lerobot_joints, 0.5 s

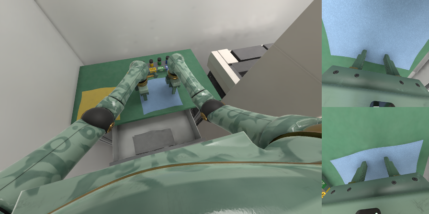R joints 41 5 -18 68 58 -125 -33, 543 -194 786, 0 0 -100, -100 -3 0, 50. L joints 54 -14 -37 43 53 -108 -18, 538 -10 786, 0 0 -100, -100 -4 0, 50. Torso joints 334. Base. Camera 131 -16 1352, 46 -12 -88, -24 -97 0
{"right_j1.pos": 41.4, "right_j2.pos": 5.2, "right_j3.pos": -17.9, "right_j4.pos": 68.3, "right_j5.pos": 58.2, "right_j6.pos": -124.8, "right_j7.pos": -33.2, "right_grip.pos": 46, "left_j1.pos": 54.2, "left_j2.pos": -14.2, "left_j3.pos": -37.4, "left_j4.pos": 42.7, "left_j5.pos": 52.8, "left_j6.pos": -108.2, "left_j7.pos": -17.9, "left_grip.pos": 46, "t1.pos": 334.3, "forward.pos": 0.0, "left.pos": 0.0, "turn_left.pos": 0.0}

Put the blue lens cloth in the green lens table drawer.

{"right_j1.pos": 41.5, "right_j2.pos": 5.4, "right_j3.pos": -18.4, "right_j4.pos": 67.2, "right_j5.pos": 57.5, "right_j6.pos": -122.9, "right_j7.pos": -34.2, "right_grip.pos": 46, "left_j1.pos": 54.6, "left_j2.pos": -14.5, "left_j3.pos": -37.8, "left_j4.pos": 40.8, "left_j5.pos": 52.2, "left_j6.pos": -106.1, "left_j7.pos": -19.0, "left_grip.pos": 46, "t1.pos": 334.3, "forward.pos": 0.2, "left.pos": 0.0, "turn_left.pos": 0.0}
